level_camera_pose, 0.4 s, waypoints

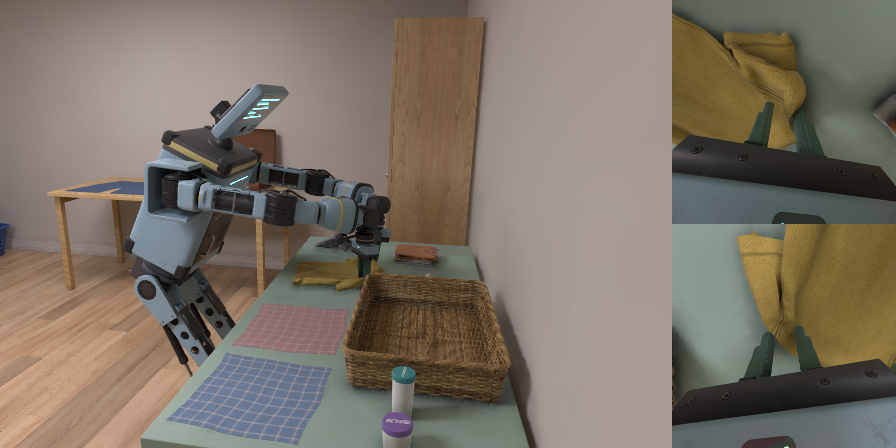R 103 588 1556, -1 100 0, -41 0 91, 28. L 137 588 1733, -12 99 -12, 96 15 23, 28. Base. Camera 622, 0 25 97, 100 -1 0
R526647639499600500459500591028 L534647683488599488596515523028 B500500500

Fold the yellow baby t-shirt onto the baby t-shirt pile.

R523633636500600503469497595031 L533634687490599487592514537031
